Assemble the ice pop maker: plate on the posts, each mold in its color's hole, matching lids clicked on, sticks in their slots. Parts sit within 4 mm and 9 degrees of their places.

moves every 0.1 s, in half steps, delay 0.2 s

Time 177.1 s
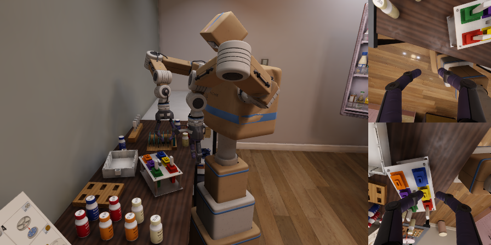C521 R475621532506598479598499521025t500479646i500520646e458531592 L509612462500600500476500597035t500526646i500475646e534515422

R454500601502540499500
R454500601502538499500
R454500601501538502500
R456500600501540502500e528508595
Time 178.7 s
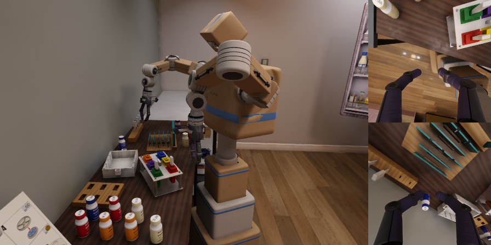C521 R434623615483598487558499418025t500479646i500520646e482542661 L509612462500600500476500597035t500526646i500475646e534515422

R456500595503540501500e501504502
R457502594504538502500e494502494
R456506592504538502500e490498492
R456512585502538503500
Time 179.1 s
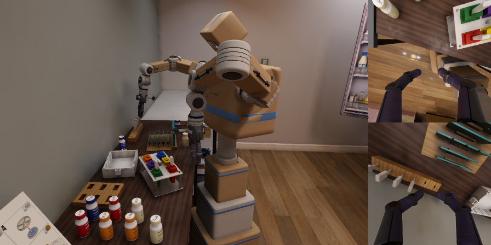C521 R423624636480598492532499405025t500479646i500520646e485543663 L509612462500600500476500597035t500526646i500475646e534515422

R463518573501534502500
R471526558503528501500
R483534536504520502500
R493536514502514503500
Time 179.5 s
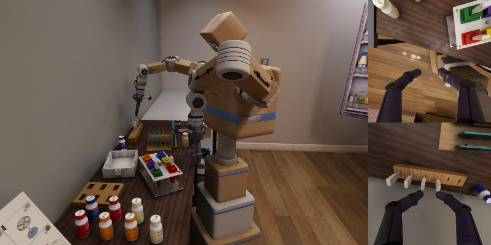C521 R415628654479598498506499400025t500479646i500520646e482544661 L509612462500600500476500597035t500526646i500475646e534515422

R498522504
hold
hold
hold
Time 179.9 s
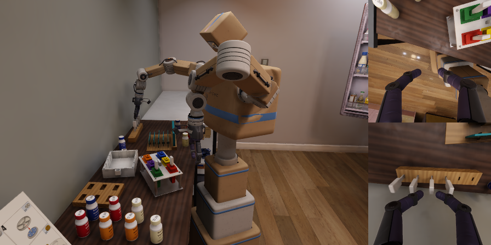C521 R413635658478598500498500400025t500479646i500520646e479546659 L509612462500600500476500597035t500526646i500475646e534515422

hold
hold
R505496497
R506494494
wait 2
R503498498500502500500
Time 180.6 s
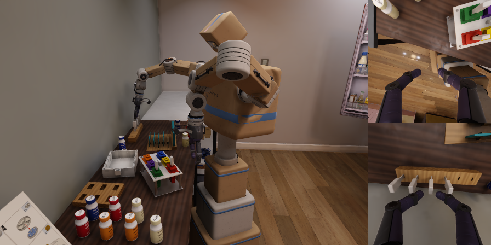C521 R413635657478598501498500400025t500479646i500520646e479546659 L509612462500600500476500597035t500526646i500475646e534515422

R502510496t500504500i500496500
R501522494500502500500
R502522496t500504500
R503514498t500504500i500496500
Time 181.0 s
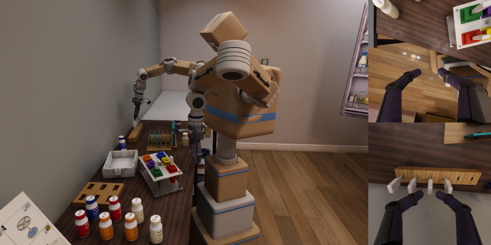C521 R413635657478598501497500400024t500480646i500520646e479547659 L509612462500600500476500597035t500526646i500475646e534515422

R504506499t500504501i500496501
Rt500504500
Rt500505500i500495500
R503490498t500505500i500494500
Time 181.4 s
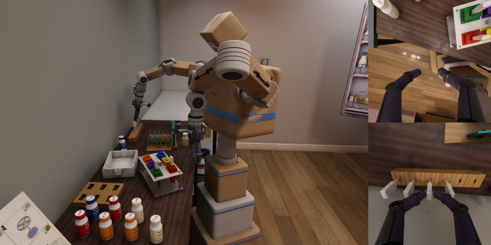C521 R413640657478598501497500400013t500486646i500515646e478548658 L509612462500600500476500597035t500526646i500475646e534515422

R503462498t500502499i500496498
R503432498500498500500t500506497i500489495
R504408495500488500500t500511494i500482491
R507396488500476500500t500513494i500481491
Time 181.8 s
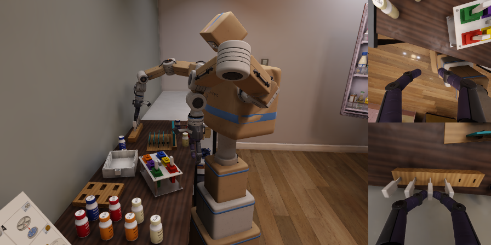C521 R413637657478598501497500400008t500488647i500513648e479547659 L509612462500600500476500597035t500526646i500475646e534515422

R514392474502468499500i500481491
R521396457501464497500
R529414435501462497500
R537434415500460500500
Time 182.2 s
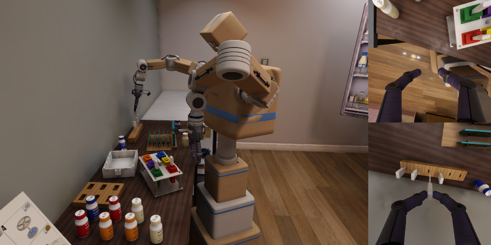C521 R414617654478597498512500401006t500489645i500511646e482541661 L509612462500600500476500597035t500526646i500475646e534515422

R545458402500460500500
R549476394499462498500e501474494
R548488393501462497500e492476488
R548496393499460498500e486480483
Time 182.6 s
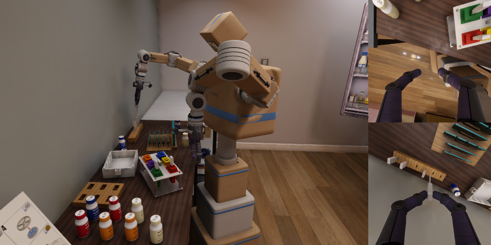C521 R420603638479597492538501408006t500489645i500511646e484537662 L509612462500600500476500597035t500526646i500475646e534515422

R550500392498460497500
R549498394498462497500
R548498393499462498500
R550498392499460498500
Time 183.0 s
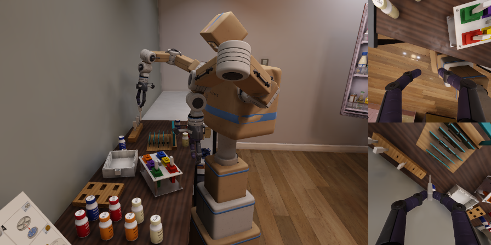C521 R430602616482598487563501422006t500489645i500511646e482532659 L509612462500600500476500597035t500526646i500475646e534515422

R550498389499460498500e464470450
R550498392497462499500e464470442
R548500393497462499500
R548500393499460498500
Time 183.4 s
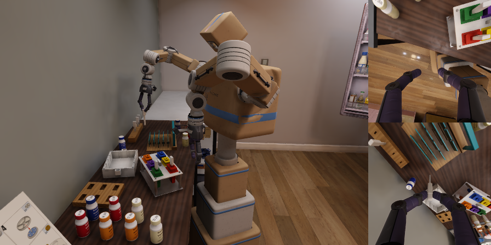C521 R440602593487598484582501442006t500489645i500511646e476527651 L509612462500600500476500597035t500526646i500475646e534515422

R548498393499460498500
R548498393499462498500
R552500390499462498500
R550500392499462498500
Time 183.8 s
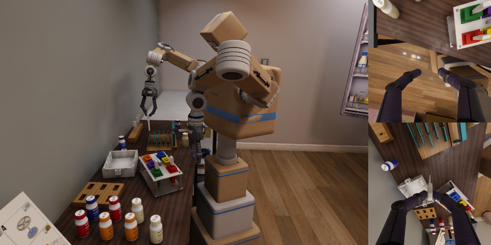C521 R450602571492598481594501467006t500489645i500511646e468522636 L509612462500600500476500597035t500526646i500475646e534515422

R548498393497462499500
R547498394497460499500
R546498397497462499500
R548500395497462499500e505496393
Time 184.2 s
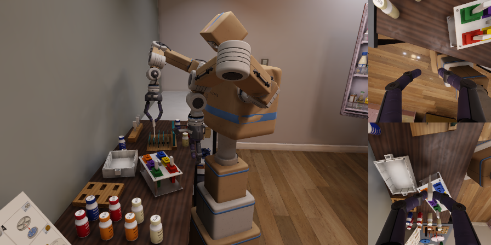C521 R460603548498598480600500495006t500489645i500511646e462519615 L509612462500600500476500597035t500526646i500475646e534515422

R547502398498464501500
R543506406500464500500
R536514421497470499500
R527520441497476499500
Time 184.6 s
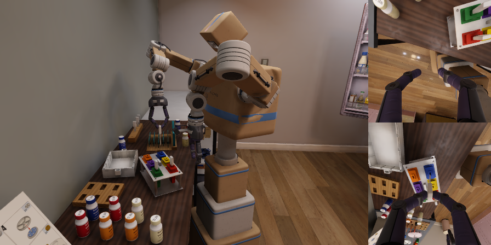C521 R470603526505598480597500523006t500489645i500511646e463518592 L509612462500600500476500597035t500526646i500475646e534515422

R518526462498482501500
R509528482498488501500
R506520494
hold
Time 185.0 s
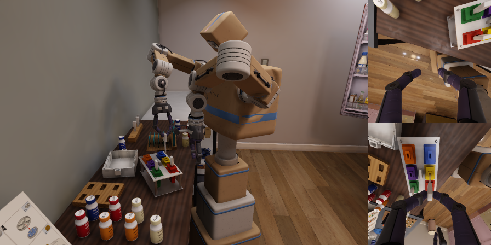C521 R476608512509598481591500541006t500489645i500511646e466522577 L509613461500600500476500597035t500526646i500475646e534515422

R502498503
hold
hold
hold
R501498504
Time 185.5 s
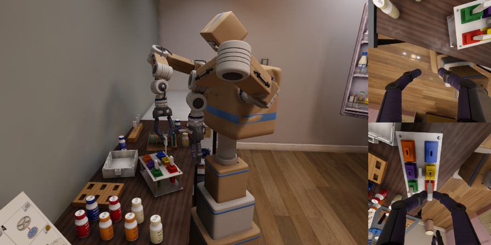C521 R477611510509598481590500543006t500489645i500511646e466524576 L509612462500600500476500597035t500526646i500475646e534515422

R500498507
R501498509
R502498506
hold
hold
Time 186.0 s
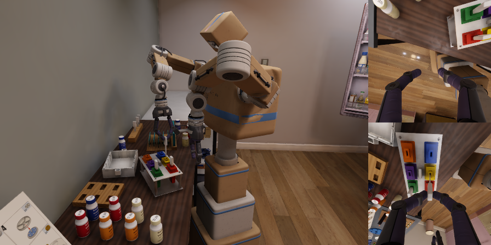C521 R476611511509598481590500543006t500489645i500511646e466524577 L509612462500600500476500597035t500526646i500475646e534515422

R502504503500498500500
R503510505499496498500
R502514506
R501518504
R502530503
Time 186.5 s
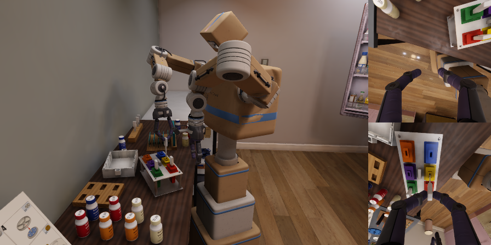C521 R477613511510598481590500544006t500489645i500511646e465525577 L509612461500600500476500597035t500526646i500475646e534515422

R502544503
R502550503
R501552502
R501540502
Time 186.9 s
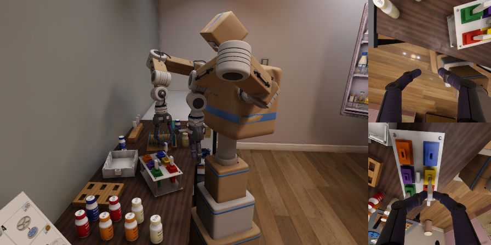C521 R476620511510598481589499545006t500489645i500511646e464529576 L509612461500600500476500597035t500526646i500475646e534515422

R502526503e500514493
R502514503
R501506504
hold
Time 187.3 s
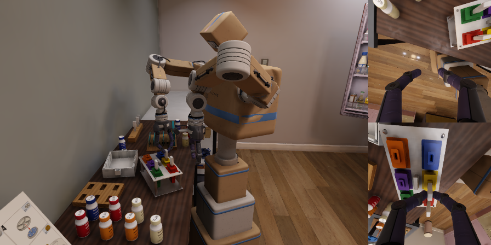C521 R476629511510598481590499545006t500489645i500511646e463535574 L509612461500600500476500597035t500526646i500475646e534515422

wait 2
Rt500506497i500490496
R501496502t500499500i500499500
Rt500498500i500502500
R502492503t500496500i500504500
R501474504500502500500t500492500i500508500
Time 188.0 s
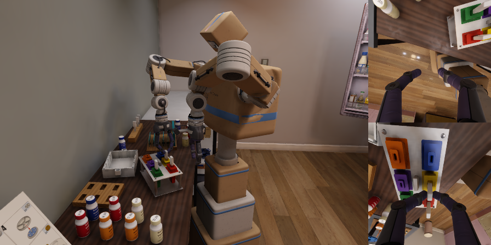C521 R476629511510598481590499545008t500488646i500512646e463535574 L509613462500600500476500597035t500526646i500475646e534515422

R500454507500504500500t500492500
R495456521500510500500t500495500
R487470538500518500500
R477482559500524500500
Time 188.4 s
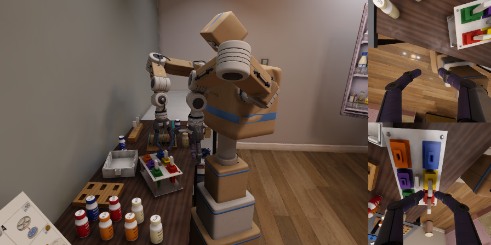C521 R476624512510598481590500543022t500480646i500519647e463532575 L509613461500600500476500597035t500526646i500475646e534515422

R468488574500530500500
R463492588500536500500
R462496591500536500500e488496585
R462498593502538499500e493496587
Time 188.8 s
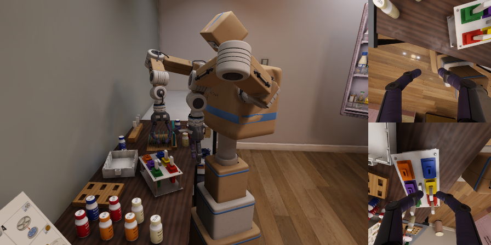C521 R471620523506598479596500527026t500479646i500521647e460529587 L509612462500600500476500597035t500526646i500475646e534515422

R461500592502538499500e498502586
R459502593500538500500e502506588
R462502593500538500500
R460500594503540501500
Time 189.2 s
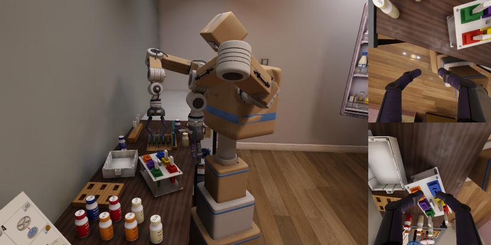C521 R462620542500598478600500500026t500479646i500521647e458529607 L509612462500600500476500597035t500526646i500475646e534515422

R461500589503538501500
R461500589501538502500
R462502591500538500500
R462502593500538500500
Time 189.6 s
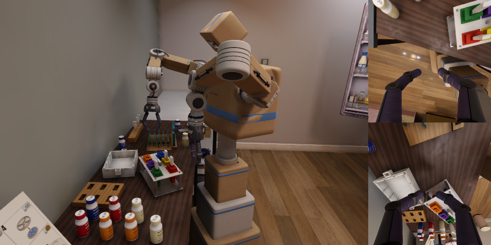C521 R453621561494598479596500472026t500479646i500521647e460531625 L509612462500600500476500597035t500526646i500475646e534515422

R461502592503538501500e530506559
R459500590503538501500
R460500587501538502500
R461500589501538502500
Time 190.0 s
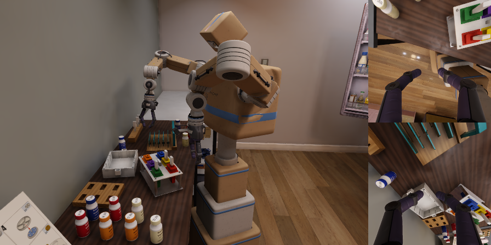C521 R444621580489598481584499446026t500479646i500521647e467534642 L509612462500600500476500597035t500526646i500475646e534515422

R461500592503538501500
R463500588502538499500
R461500589500540500500
R460500587501538502500
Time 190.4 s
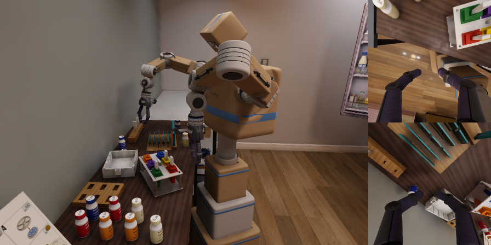C521 R435622600484598485566500425026t500479646i500521647e474537652 L509612462500600500476500597035t500526646i500475646e534515422

R461500589503538501500e514500514
R462502586503538501500
R459502586501538502500
R462508586501538502500
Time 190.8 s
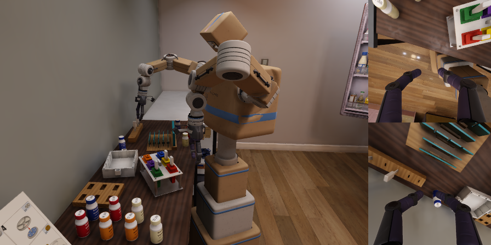C521 R425623619481598490543499410026t500479646i500521647e479539658 L509612462500600500476500597035t500526646i500475646e534515422

R465514581503536501500
R470524571503534501500
R477530552502528503500
R487536531502522503500
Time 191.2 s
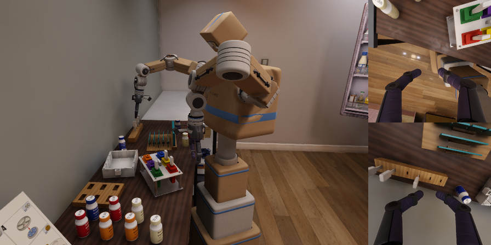C521 R417625638480598496516499401026t500479646i500521647e479541659 L509612462500600500476500597035t500526646i500475646e534515422

R496536515501516502500
R501522504
R502506499
hold
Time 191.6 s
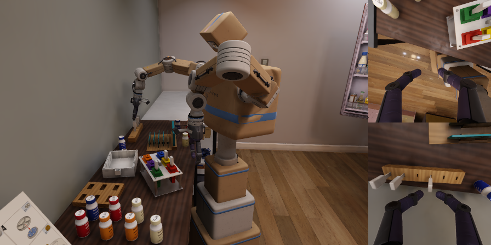C521 R413633646479598500499500400026t500479646i500521647e477544657 L509612462500600500476500597035t500526646i500475646e534515422

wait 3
R503496498
R504494495
hold
hold
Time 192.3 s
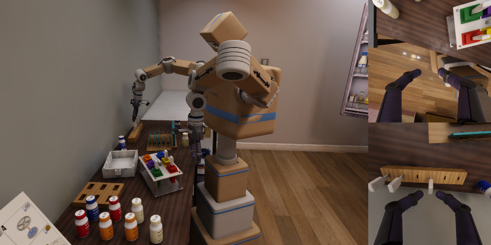C521 R412635646478598500498500400026t500479646i500521647e477545657 L509612462500600500476500597035t500526646i500475646e534515422

R503510498502502499500t500502500i500497500
R503524498503504501500t500504500i500495500
R502524496t500504500i500495500
R503516498t500504501i500494500
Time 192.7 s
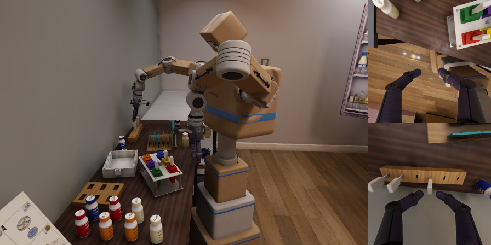C521 R412635645479598500498500400025t500479646i500520647e476545656 L509612462500600500476500597035t500526646i500475646e534515422

Rt500504501i500494500
Rt500505500i500494500
Rt500506500i500494500
R503492498t500502499i500498499
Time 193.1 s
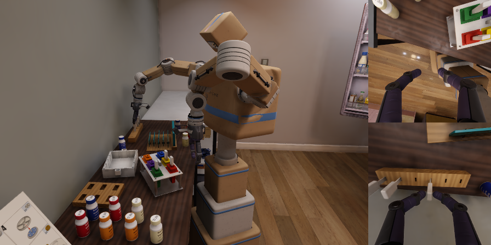C521 R412640645478598502497501400013t500485647i500514647e476547656 L509612462500600500476500597035t500526646i500475646e534515422

R502466499t500505497i500491496
R502436499t500510495i500484492
R504412495500490500500t500514494i500480490
R508402490500478500500
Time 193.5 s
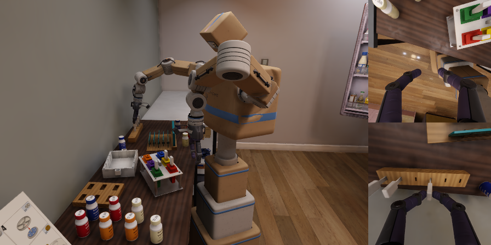C521 R412637645478598502497501400008t500487646i500511647e476546656 L509612462500600500476500597035t500526646i500475646e534515422

R510396479500468500500
R513400462499464498500t500512495
R520412441501462497500
R527428419502460499500e495462486
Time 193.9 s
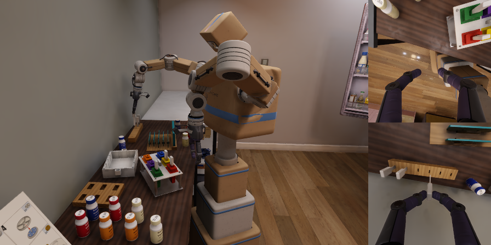C521 R413618643478597498510501401006t500488646i500510646e480540659 L509612462500600500476500597035t500526646i500475646e534515422

R531454407500460500500e493464483
R537472401499462498500e488470479
R536486396499462498500
R535494394500462500500
